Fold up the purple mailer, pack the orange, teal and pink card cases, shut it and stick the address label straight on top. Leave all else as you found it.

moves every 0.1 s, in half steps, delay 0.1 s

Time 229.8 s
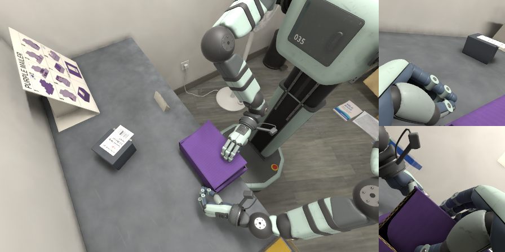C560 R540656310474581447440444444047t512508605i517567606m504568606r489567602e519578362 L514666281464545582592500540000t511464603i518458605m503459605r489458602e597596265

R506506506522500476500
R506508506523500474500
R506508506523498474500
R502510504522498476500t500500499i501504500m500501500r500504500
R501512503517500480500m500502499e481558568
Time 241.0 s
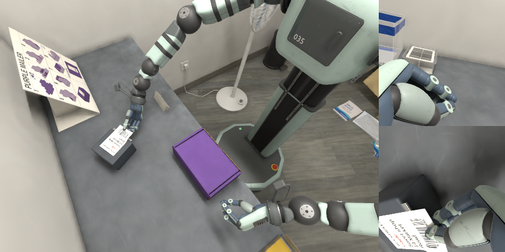C560 R436665342467505406502600505000t513533605i518544606m503544606r489543603e501593417 L527644267430547554561500579000t511465602i518459605m503459605r489458602e620573252

Rt501511495i499495496m501496497r500497499
Ri500496497r501497498
Rt501513496i500494497m501496499r501497498
R504496505
R505494508r500498499
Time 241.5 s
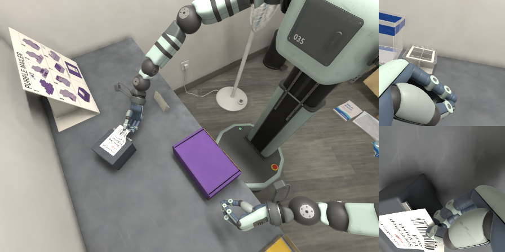C560 R436665342467505406502600505000t513534604i518543605m504543606r489541602e501593417 L527644267430547554561500579000t511465602i518459605m503459605r489458602e620573252

R506492509t500511496i499495498
R508488510i499493497
R508484510
R510482511t500511496
R510474514
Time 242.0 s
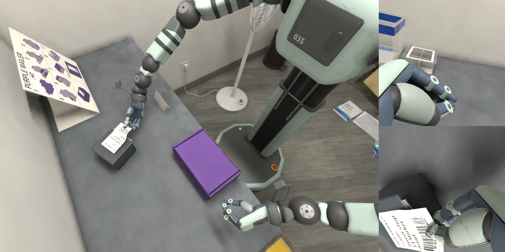C560 R437662344467505406502600505000t513535605i517544605m504542606r489539602e500591421 L527644267430547554561500579000t511465602i518459605m503459605r489458602e620573252

R513462517e499482539
R513452520t500512495
R515444521
R514444519
R514454516
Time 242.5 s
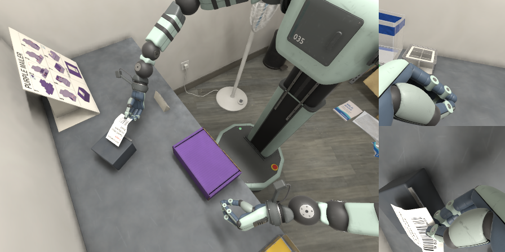C560 R440650349467505406502600505000t513535604i517544605m504543606r489539602e500583435 L527644268430547554561500579000t511465602i518459605m503459605r489458602e620573252

R508470510 L502500501
R504486505
hold
hold
hold
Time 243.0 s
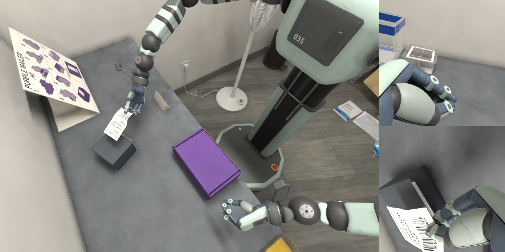C560 R441646350467505406502600505000t513535604i517544605m504543606r489539602e500581438 L527644267430547554561500579000t511465602i518459605m503459605r489458602e620573252

Lt502498499i500498501m500500501
Lt518490496i503475504m499489505r499494502
Lt533481487i506448497m498457506r497475504
Lt536470476i504429479m499430493r496448499
Lt523464467i502441472m502428479r496433484
